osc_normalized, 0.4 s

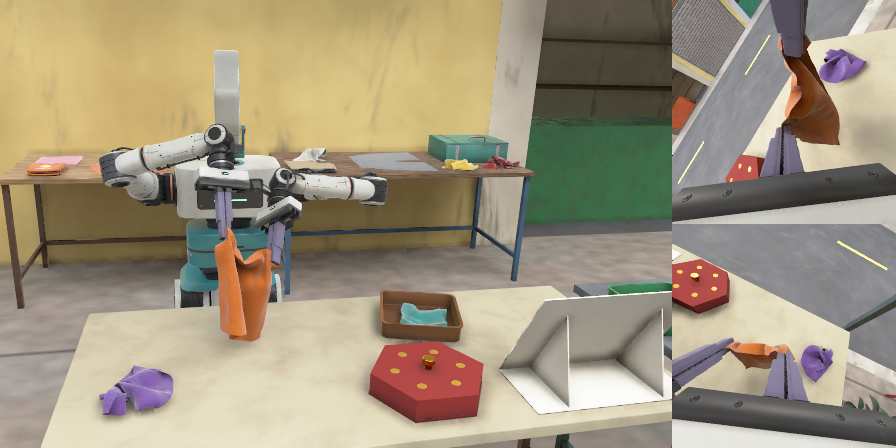R 582 -41 1127, 59 0 -81, 23 -96 17, 2. L 580 77 1053, 78 -20 -59, -56 -63 -54, 2. Base. Camera 2008 -117 1606, -93 23 -30, 23 97 4

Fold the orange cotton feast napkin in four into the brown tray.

[-0.027, -0.053, -0.070, -0.222, -0.005, 0.382, 1.00, -0.023, 0.070, 0.034, 0.213, 0.055, -0.152, 0.93, 0.000, 0.000, 0.000]
